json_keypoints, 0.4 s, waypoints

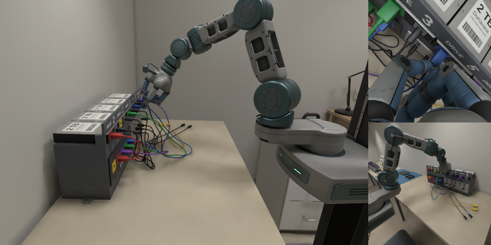R 652 -247 193, 55 -1 -84, -8 -100 -4, 1, tips 0 -7 155, -23 0 95, 0 13 156, 16 0 125. Base. Camera 574 665 434, -9 -94 -33, -100 8 3
{"arm": {"points": [586.7, -245.7, 293.0, 653.2, -236.6, 193.0, 651.6, -257.5, 192.2], "thumb": [0.0, -7.0, 154.9], "index": [-22.6, 0.0, 95.1], "middle": [0.0, 13.0, 156.5], "ring": [16.1, 0.0, 124.9]}, "base": [0.0, 0.0, 0.000]}

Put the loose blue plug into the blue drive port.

{"arm": {"points": [586.7, -244.7, 293.0, 653.3, -232.5, 193.0, 651.2, -259.5, 191.9], "thumb": [0.0, -10.3, 155.9], "index": [-23.1, 0.0, 96.3], "middle": [0.0, 14.9, 157.5], "ring": [18.2, 0.0, 122.1]}}
